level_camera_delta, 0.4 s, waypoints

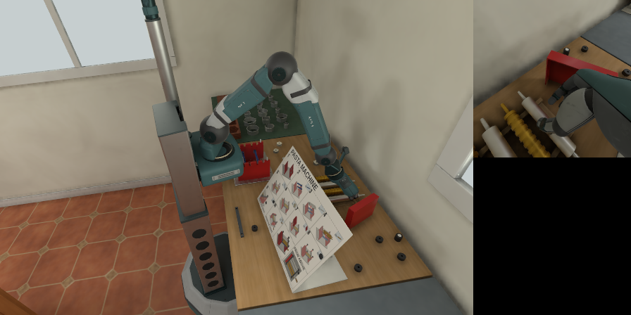R 400 795 734, 27 84 46, 46 31 -83, 18, tips 15 23 124, 15 70 125, 6 44 75. Base. Camera 865, -5 62 78, 100 8 0

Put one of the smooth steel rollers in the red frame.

R488547509501501498499t500500500i500501500m500500499 B500500500
